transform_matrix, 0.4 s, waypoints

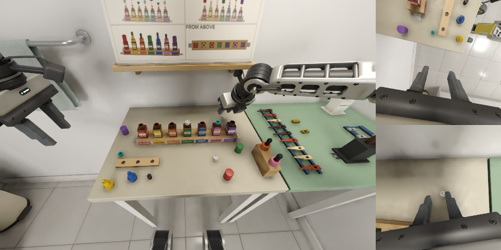R 539 -157 61, 47 14 -87, 29 -96 0, 30. L 319 311 172, 0 0 -100, -100 -5 0, 43. Base. Head 0 45. Camera 121 0 393, 71 0 -71, 0 -100 0
right matrix: 0.837 0.285 0.466 0.539 0.248 -0.958 0.140 -0.157 0.487 -0.002 -0.874 0.061; gripper: 0.030
left matrix: 0.047 -0.999 -0.002 0.319 -0.999 -0.047 0.001 0.311 -0.001 0.002 -1.000 0.172; gripper: 0.043
base: 0.000 0.000 0.000
head: -0.003 0.785

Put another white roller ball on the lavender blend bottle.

right matrix: 0.824 0.302 0.480 0.551 0.260 -0.953 0.154 -0.164 0.504 -0.002 -0.864 0.044
left matrix: 0.046 -0.999 -0.002 0.319 -0.999 -0.046 0.000 0.311 0.000 0.002 -1.000 0.172
